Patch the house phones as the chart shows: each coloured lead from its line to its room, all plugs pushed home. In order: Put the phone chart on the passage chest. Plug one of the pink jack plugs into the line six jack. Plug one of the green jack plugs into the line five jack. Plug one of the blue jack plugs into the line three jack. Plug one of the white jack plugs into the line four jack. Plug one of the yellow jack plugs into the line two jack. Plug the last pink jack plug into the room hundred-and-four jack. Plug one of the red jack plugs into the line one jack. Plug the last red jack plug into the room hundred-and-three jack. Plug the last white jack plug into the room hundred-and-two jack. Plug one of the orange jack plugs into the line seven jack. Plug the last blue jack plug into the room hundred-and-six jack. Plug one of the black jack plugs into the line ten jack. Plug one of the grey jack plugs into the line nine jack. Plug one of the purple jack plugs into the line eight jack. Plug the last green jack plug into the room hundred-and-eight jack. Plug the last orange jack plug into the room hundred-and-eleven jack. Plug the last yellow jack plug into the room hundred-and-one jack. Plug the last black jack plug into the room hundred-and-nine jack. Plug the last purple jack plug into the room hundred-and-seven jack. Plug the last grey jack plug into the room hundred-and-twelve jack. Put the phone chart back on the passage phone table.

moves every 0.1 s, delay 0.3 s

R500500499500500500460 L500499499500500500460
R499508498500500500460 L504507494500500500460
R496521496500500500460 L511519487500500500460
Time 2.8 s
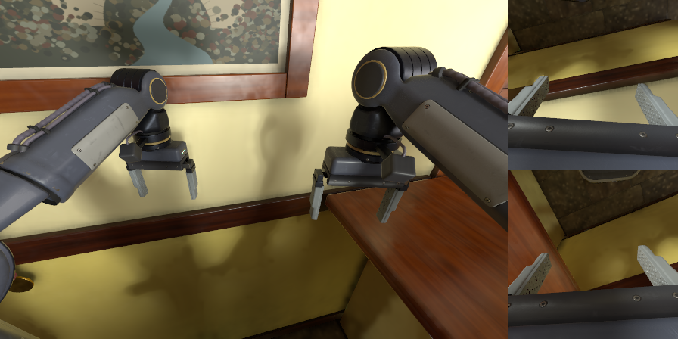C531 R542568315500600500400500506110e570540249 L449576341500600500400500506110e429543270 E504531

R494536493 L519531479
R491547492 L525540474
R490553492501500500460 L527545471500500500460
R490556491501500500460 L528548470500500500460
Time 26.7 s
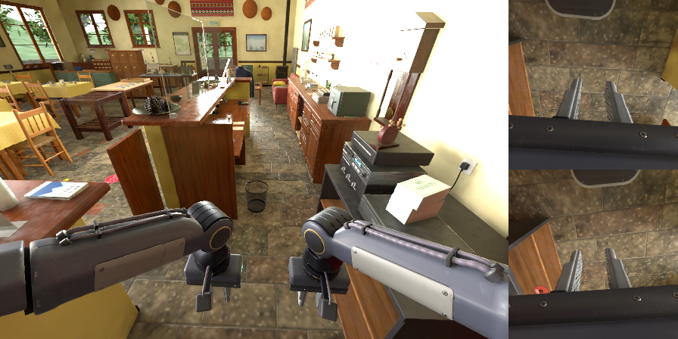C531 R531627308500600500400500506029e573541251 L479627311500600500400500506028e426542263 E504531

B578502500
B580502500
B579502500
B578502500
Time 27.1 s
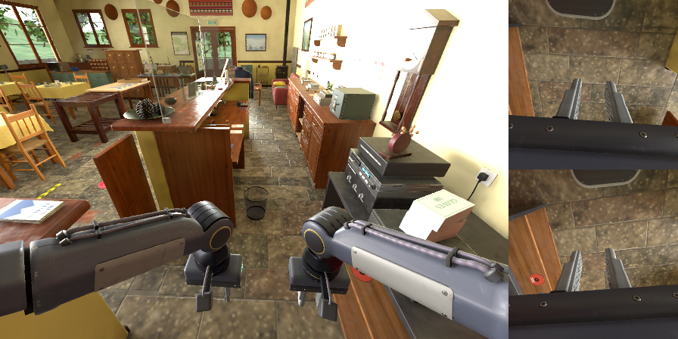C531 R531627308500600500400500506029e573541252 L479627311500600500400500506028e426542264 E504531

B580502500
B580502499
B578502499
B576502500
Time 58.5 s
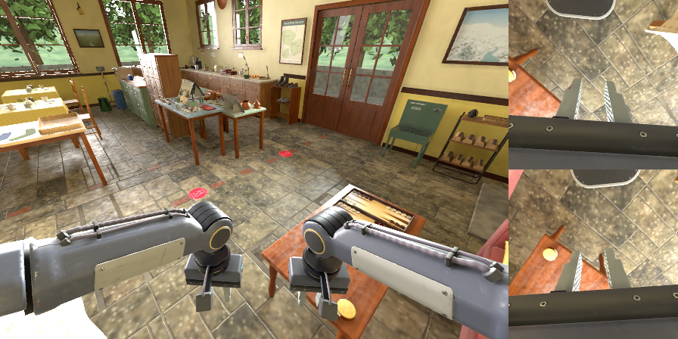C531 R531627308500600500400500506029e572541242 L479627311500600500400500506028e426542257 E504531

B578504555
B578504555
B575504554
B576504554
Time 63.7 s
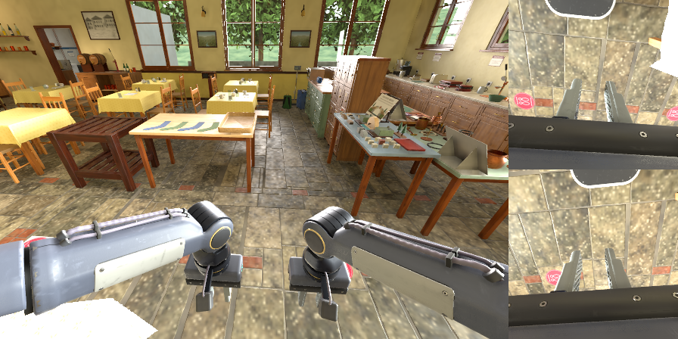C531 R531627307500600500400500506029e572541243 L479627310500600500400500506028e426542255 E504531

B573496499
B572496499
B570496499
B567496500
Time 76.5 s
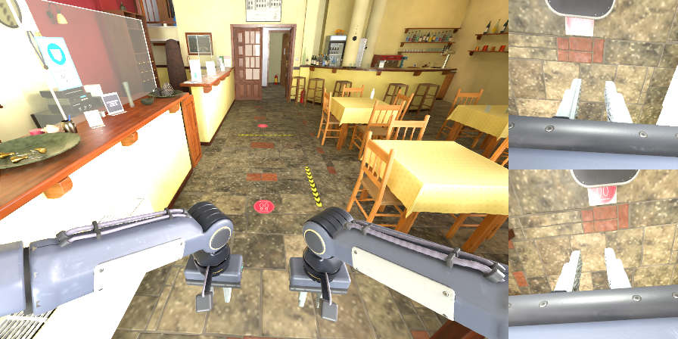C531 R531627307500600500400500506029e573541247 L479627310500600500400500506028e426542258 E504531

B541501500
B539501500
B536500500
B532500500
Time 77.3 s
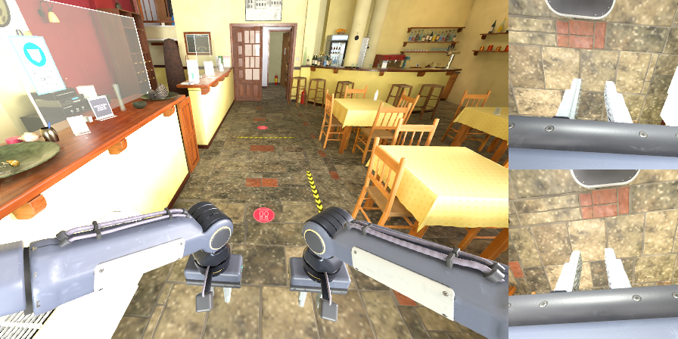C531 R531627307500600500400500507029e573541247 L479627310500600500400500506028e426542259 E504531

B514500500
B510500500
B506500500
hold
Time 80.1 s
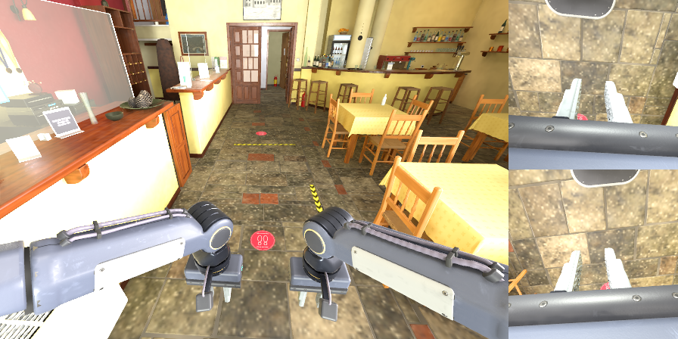C531 R531627308500600500400500506029e573541244 L479627311500600500400500506028e426542256 E504531

B574500500
B576500499
B577501499
B579501499
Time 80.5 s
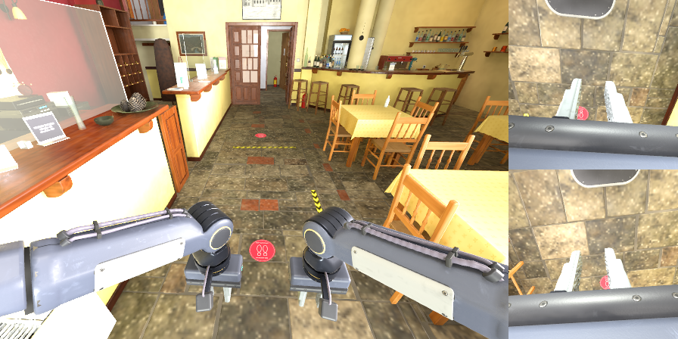C531 R531627308500600500400500506029e573541244 L479627311500600500400500506028e426542255 E504531

B578501500
B579501500
B581501499
B582500499
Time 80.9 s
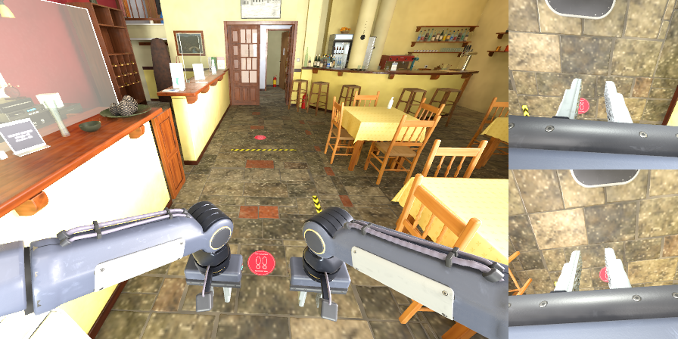C531 R531627308500600500400500506029e573541247 L479627310500600500400500506028e426542259 E504531

B580500499
B581501500
B581501499
B580501499
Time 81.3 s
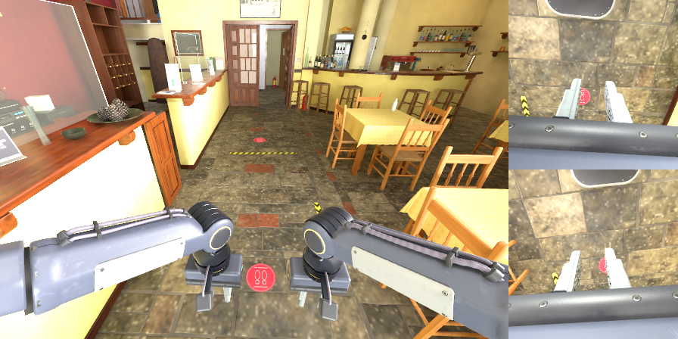C531 R531627307500600500400500506029e573541243 L479627310500600500400500506028e426542254 E504531

B581501499
B578501500
B578501500
B576501499
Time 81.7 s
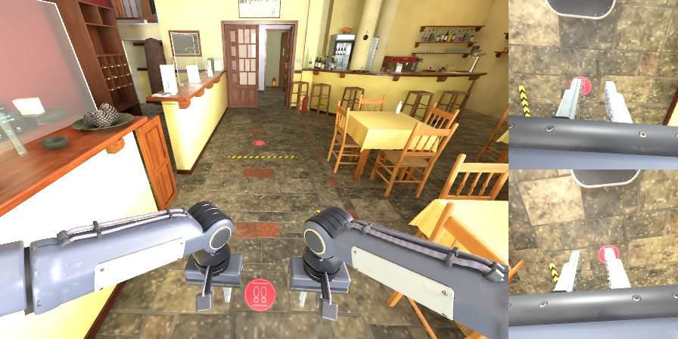C531 R531627307500600500400500506029e573541247 L479627310500600500400500506028e426542259 E504531

B577500499
B576500499
B573501500
B571501500
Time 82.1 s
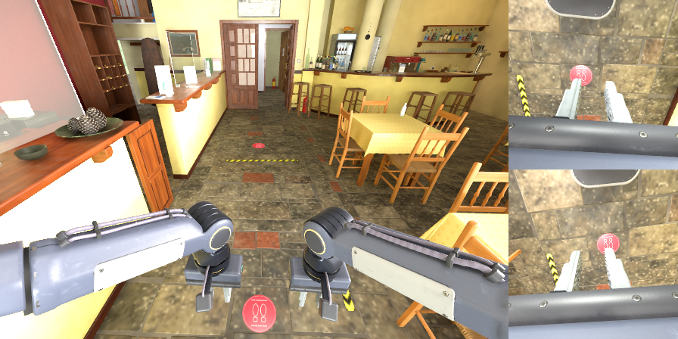C531 R531627308500600500400500506029e573541244 L479627310500600500400500506028e426542255 E504531

B570501500
B568501499
B566501499
B563500499
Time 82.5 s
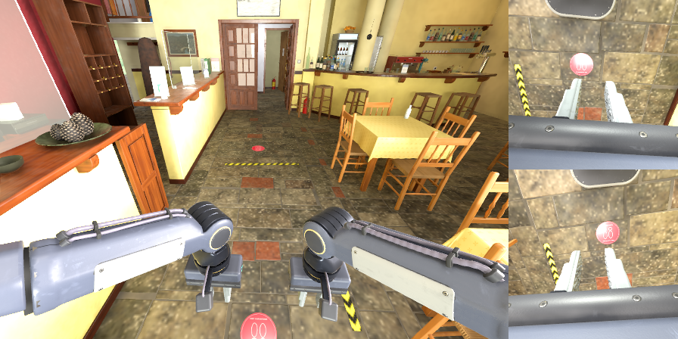C531 R531627307500600500400500507029e573541244 L479627310500600500400500506028e426542255 E504531

B561500500
B558500500
B555501500
B551501499
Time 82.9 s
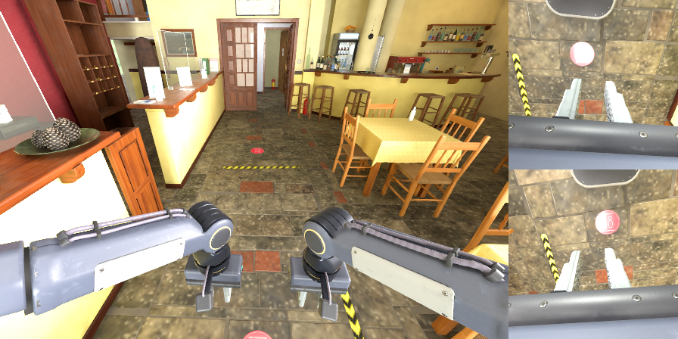C531 R531627307500600500400500507029e573541247 L479627310500600500400500506028e426542259 E504531

B549501499
B546500500
B543500500
B539500500
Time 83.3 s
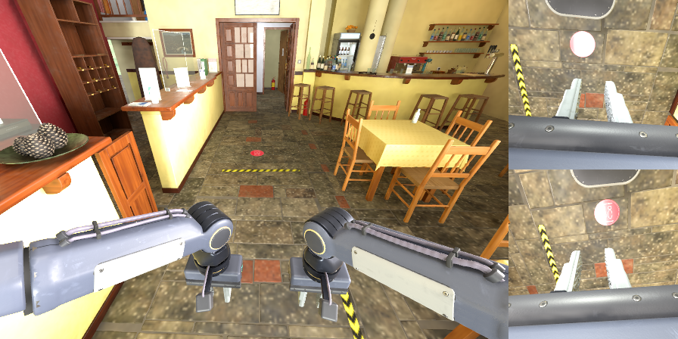C531 R531627307500600500400500506029e573541247 L479627310500600500400500506028e426542259 E504531

B536500499
B532500500
B529501500
B524501500
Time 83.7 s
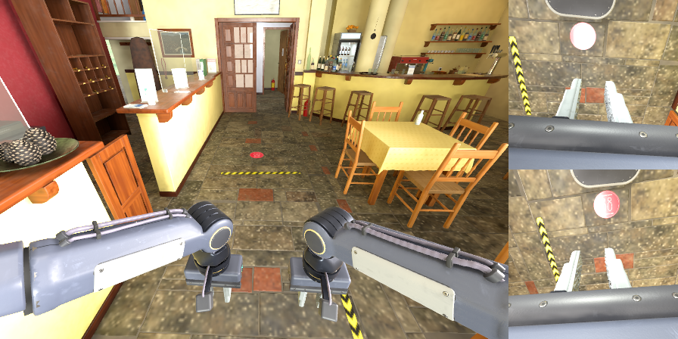C531 R531627307500600500400500506029e573541247 L479627310500600500400500506028e426542258 E504531

B521500499
B517500500
B514500500
B510500500
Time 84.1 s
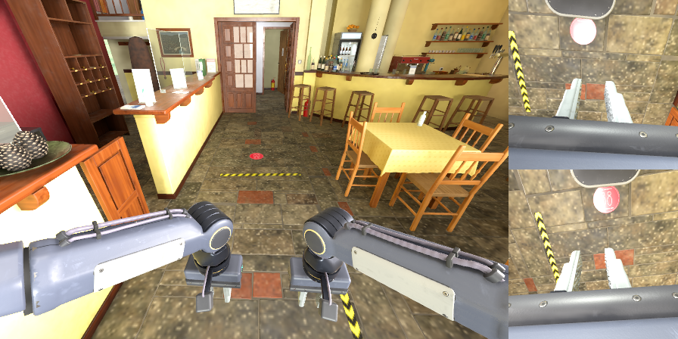C531 R531627307500600500400500507029e573541246 L479627310500600500400500506028e426542257 E504531

B507500500
hold
B502500500
B505500500
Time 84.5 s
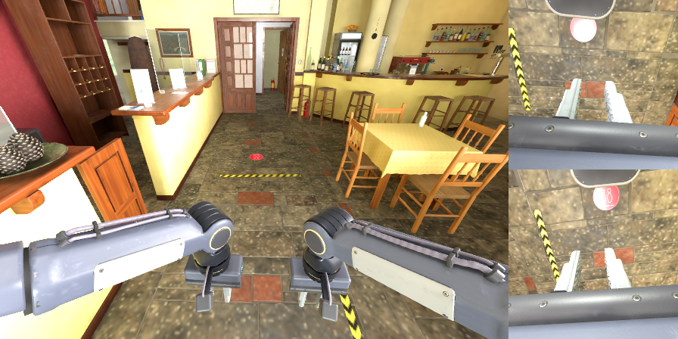C531 R531627307500600500400500506029e573541247 L479627310500600500400500506028e426542258 E504531

B509500500
B513500500
B517500500
B520500500
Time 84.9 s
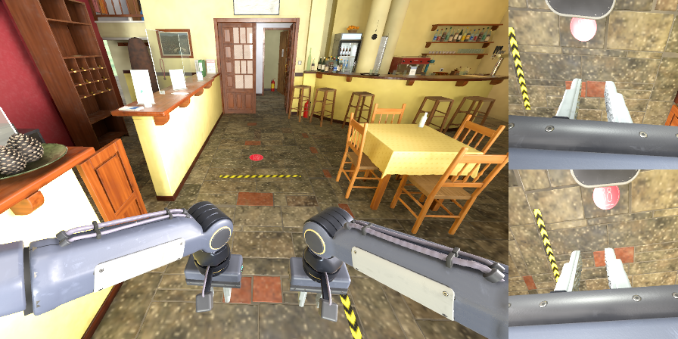C531 R531627308500600500400500506029e573541247 L479627311500600500400500506028e426542259 E504531

B524500500
B528501500
B532501501
B534501501
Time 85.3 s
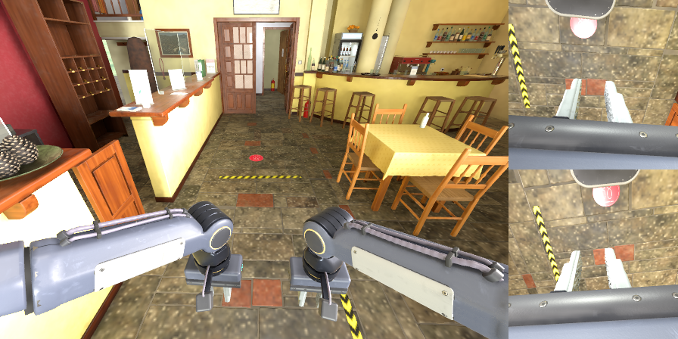C531 R531627308500600500400500507029e573541246 L479627311500600500400500506028e426542258 E504531

B538500501
B542500500
B545500500
B549501500
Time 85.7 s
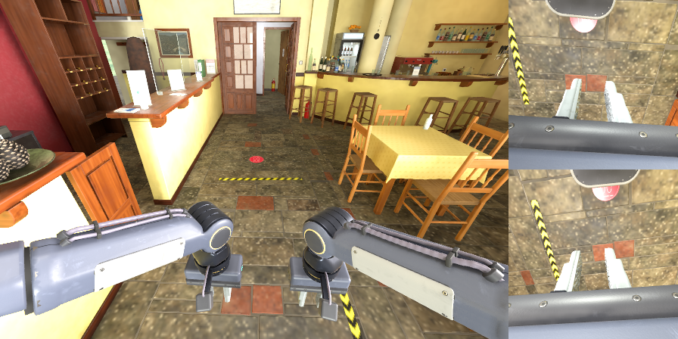C531 R531627308500600500400500506029e573541246 L479627311500600500400500506028e426542257 E504531

B550501501
B555501501
B556500501
B559500501
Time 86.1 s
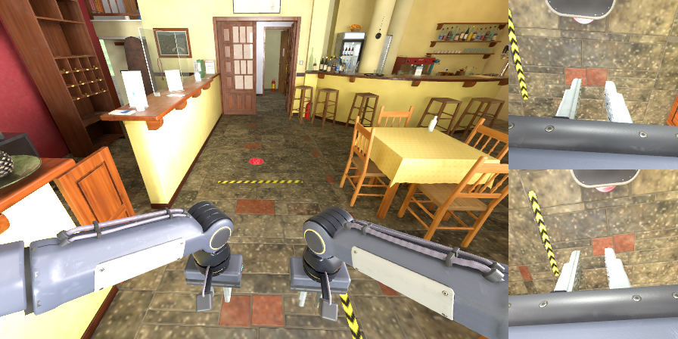C531 R531627308500600500400500506029e573541248 L479627311500600500400500506028e426542259 E504531

B562500501
B564501500
B568501500
B569501501
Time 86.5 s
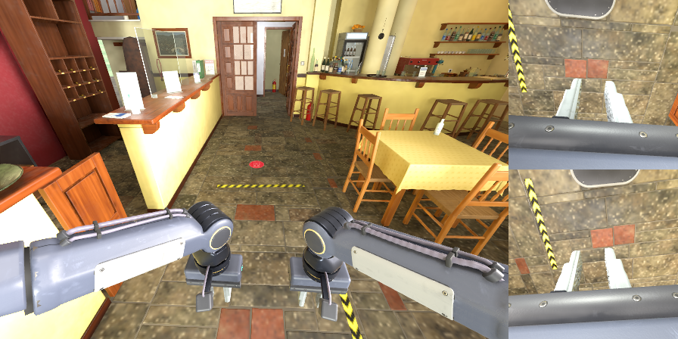C531 R531627308500600500400500506029e572541244 L479627310500600500400500506028e426542256 E504531

B570501501
B572501501
B573501501
B575501501
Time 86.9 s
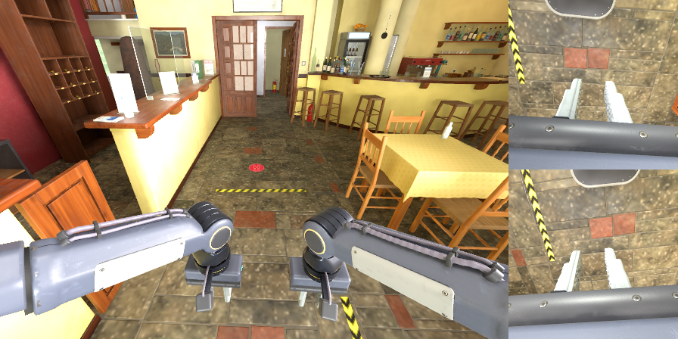C531 R531627308500600500400500506029e573541244 L479627311500600500400500506028e426542255 E504531

B575501501
B578500501
B579500501
B581501501
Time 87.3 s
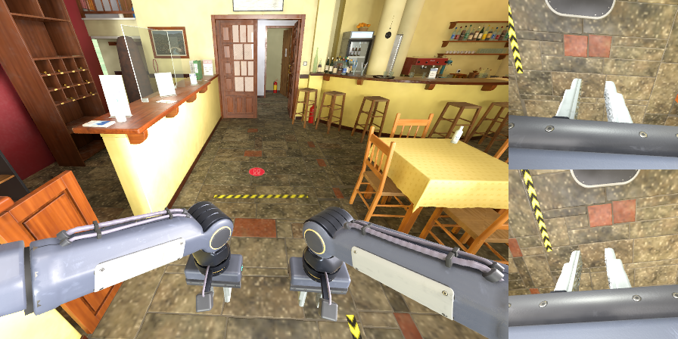C531 R531627308500600500400500506029e573541247 L479627311500600500400500506028e426542259 E504531

B579501501
B581501501
B581501501
B580501501
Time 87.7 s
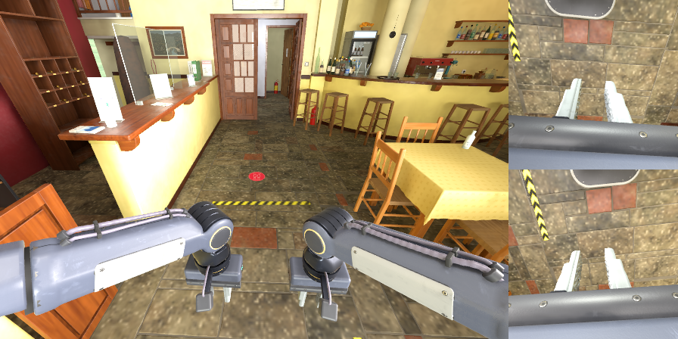C531 R531627308500600500400500506029e572541243 L479627311500600500400500506028e426542255 E504531

B581501501
B580501501
B582501501
B578501501
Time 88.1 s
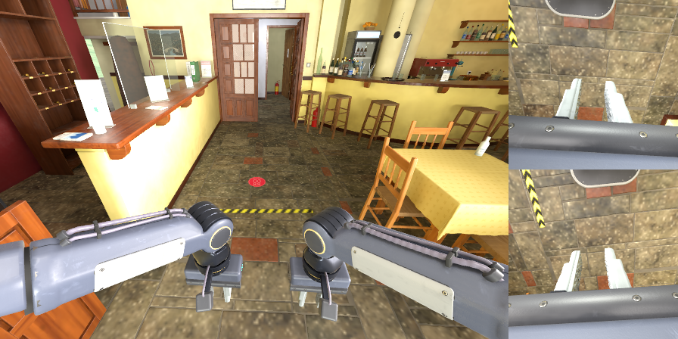C531 R531627307500600500400500506029e573541243 L479627310500600500400500506028e426542255 E504531

B579501501
B577500501
B577500501
B576501501
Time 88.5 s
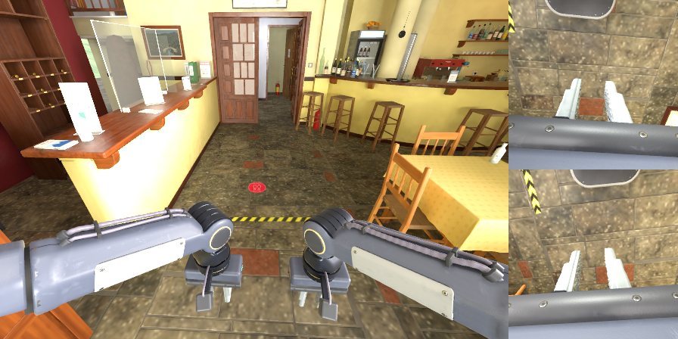C531 R531627307500600500400500507029e573541247 L479627310500600500400500506028e426542259 E504531

B575501500
B571501500
B571501501
B567501501
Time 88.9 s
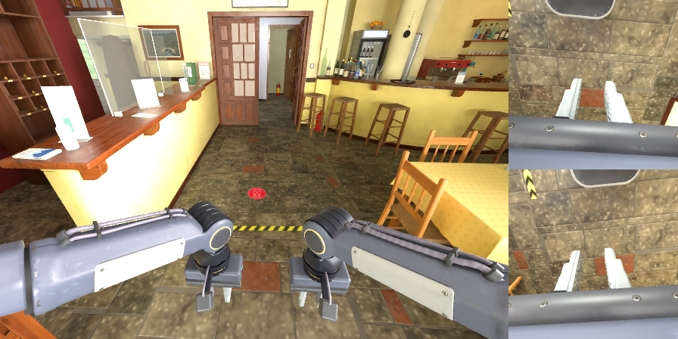C531 R531627307500600500400500506029e572541243 L479627310500600500400500506028e426542255 E504531

B566500501
B563500501
B560501501
B558501500
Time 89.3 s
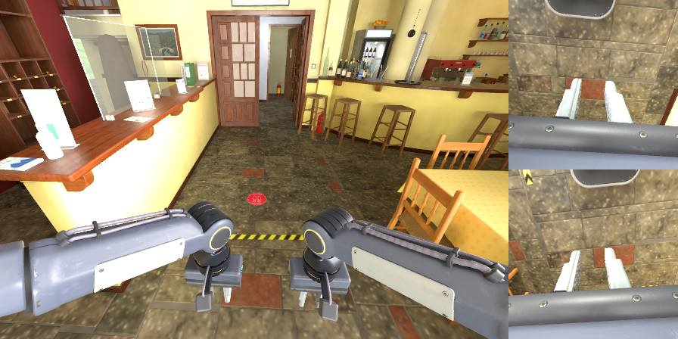C531 R531627307500600500400500506029e573541244 L479627310500600500400500506028e426542255 E504531

B557501500
B552500501
B551500501
B546501501
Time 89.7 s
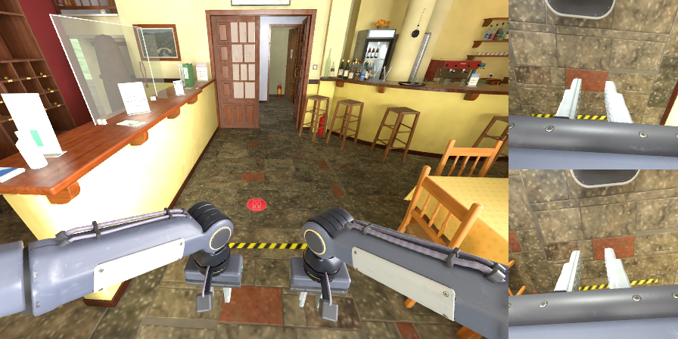C531 R531627307500600500400500506029e573541247 L479627310500600500400500506028e426542258 E504531

B544501500
B541501500
B537500501
B534500501
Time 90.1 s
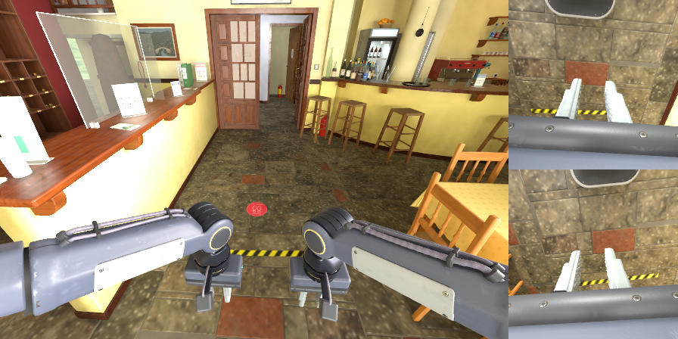C531 R531627307500600500400500506029e573541245 L479627310500600500400500506028e426542256 E504531

B531500500
B527500500
B523500500
B519500500
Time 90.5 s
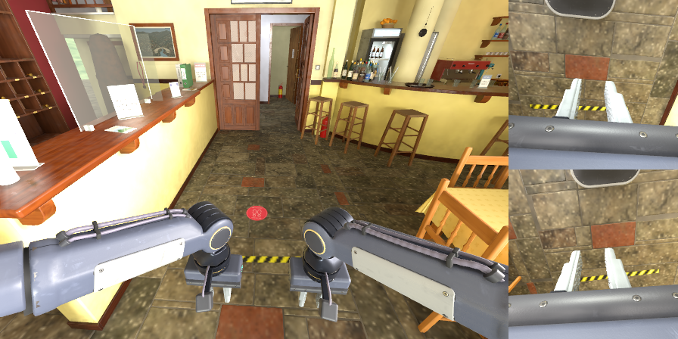C531 R531627307500600500400500506029e573541245 L479627310500600500400500506028e426542257 E504531

B515501500
B512500501
B508500500
hold
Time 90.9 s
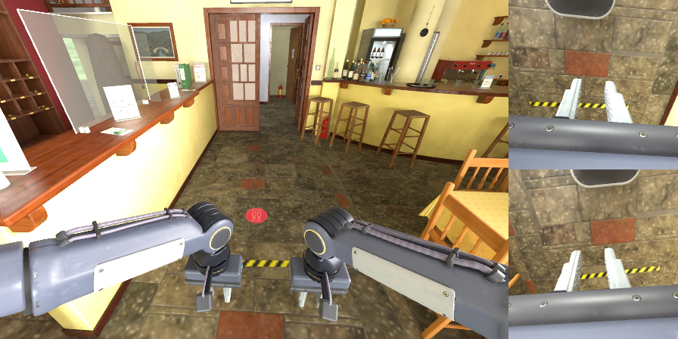C531 R531627307500600500400500506029e573541246 L479627310500600500400500506028e426542258 E504531

B502500500
B504500500
B507500500
B511500500
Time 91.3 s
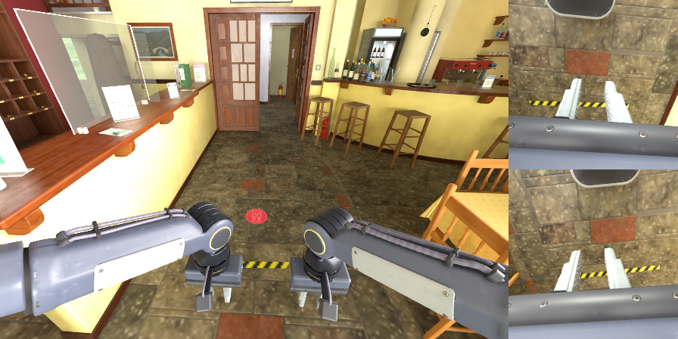C531 R531627307500600500400500506029e573541247 L479627310500600500400500506028e426542259 E504531

B515500500
B519501500
B522501500
B526500500
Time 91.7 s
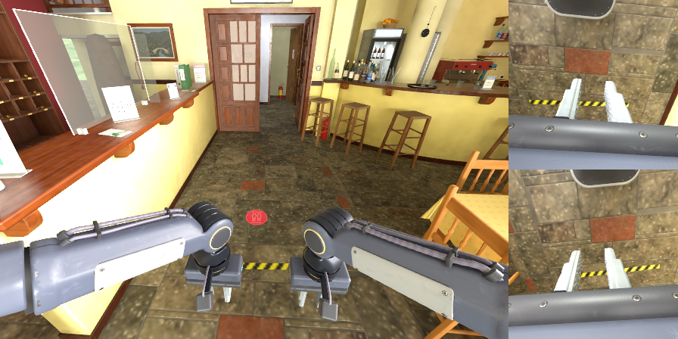C531 R531627308500600500400500507029e573541248 L479627311500600500400500506028e426542259 E504531

B530500499
B534500499
B538500500
B540500500
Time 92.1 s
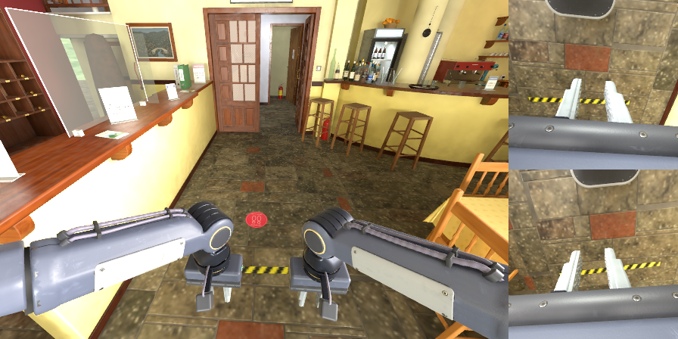C531 R531627308500600500400500506029e573541248 L479627311500600500400500506028e426542259 E504531

B544501500
B547501499
B551501499
B554500499
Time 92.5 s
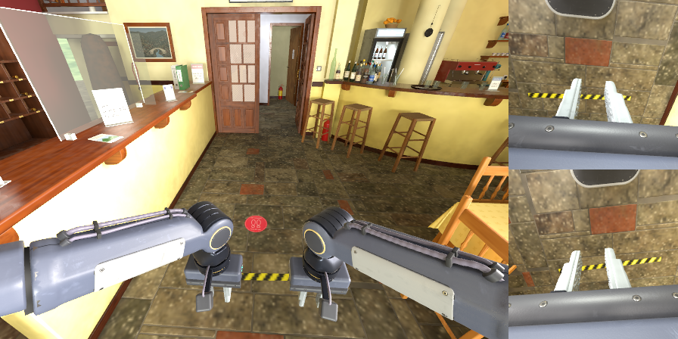C531 R531627308500600500400500506029e573541247 L479627311500600500400500506028e426542259 E504531

B556500500
B559500500
B561501499
B564501499
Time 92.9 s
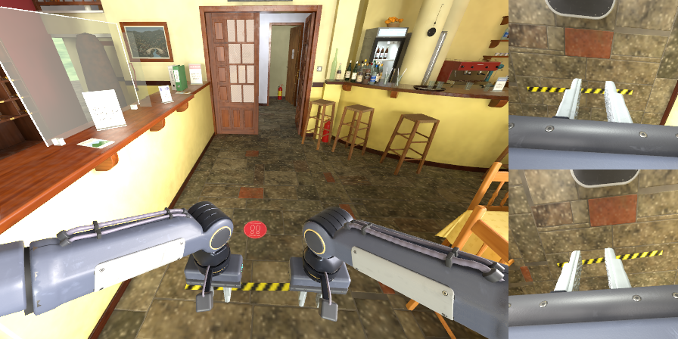C531 R531627308500600500400500506029e573541248 L479627311500600500400500506028e426542259 E504531

B567501499
B569501499
B569501499
B573500499
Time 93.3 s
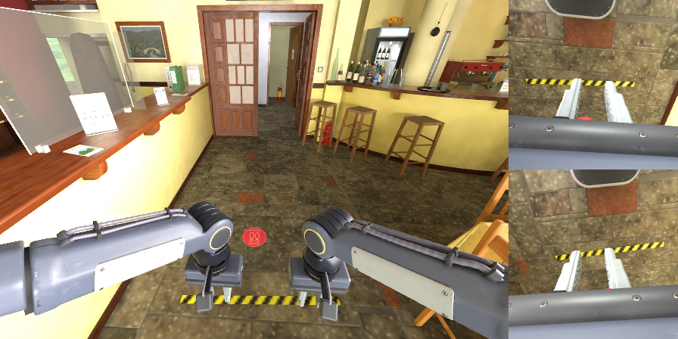C531 R531627308500600500400500506029e573541244 L479627311500600500400500506028e426542256 E504531

B573500499
B574501499
B577501499
B577501500
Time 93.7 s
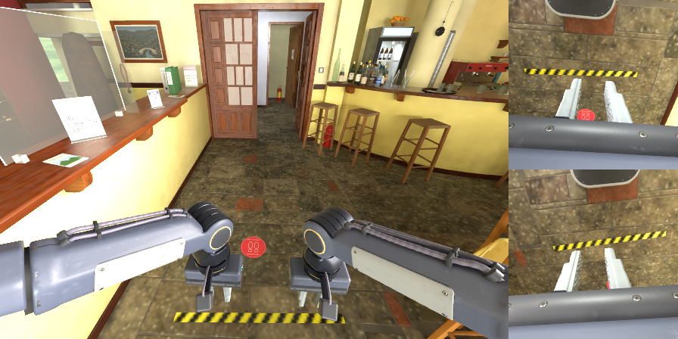C531 R531627308500600500400500506029e573541244 L479627311500600500400500506028e426542255 E504531

B580501500
B578501499
B580500499
B580500499
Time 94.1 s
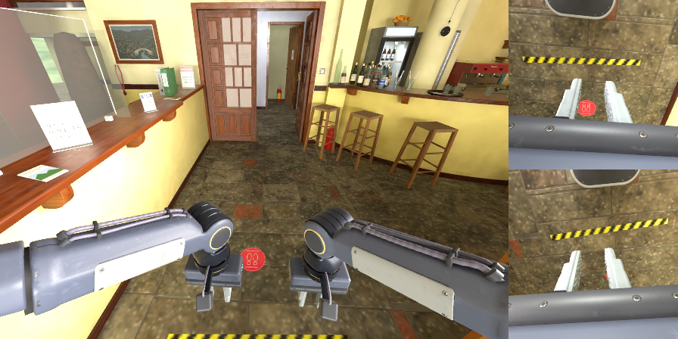C531 R531627308500600500400500506029e573541243 L479627311500600500400500506028e426542255 E504531

B582501499
B581501499
B580501499
B580501499
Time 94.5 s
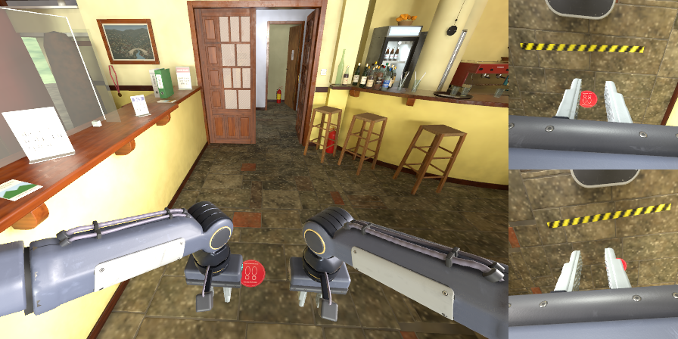C531 R531627308500600500400500506029e572541243 L479627311500600500400500506028e426542255 E504531

B581501499
B578501499
B578500499
B579500499
